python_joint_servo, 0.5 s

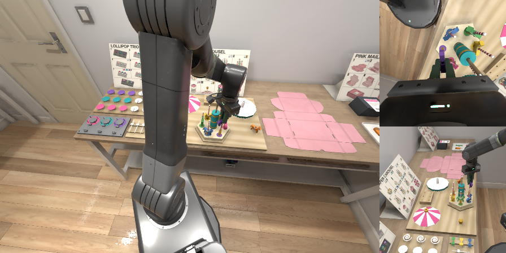R joints 50 26 98 0 56 38, 276 -359 172, 0 0 -100, 100 4 0, 12. Torso joints 428. Camera -99 -31 685, 59 -24 -77, -38 -92 0
arm.servo_j([0.872, 0.449, 1.712, 0.000, 0.984, 0.663])
arm.gripper.move(0.012)
torso.move(0.428)

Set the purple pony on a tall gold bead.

arm.servo_j([0.876, 0.499, 1.748, 0.006, 0.890, 0.664])
arm.gripper.move(0.009)
